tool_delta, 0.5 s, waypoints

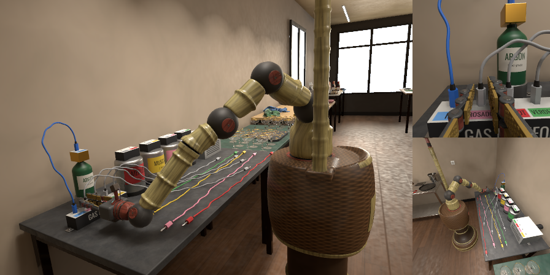R -486 428 970, -86 0 50, 50 0 86, 24. Base. Camera 1265, -1 21 98, 100 6 0

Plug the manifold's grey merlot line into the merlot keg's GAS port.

R550515376503481499504
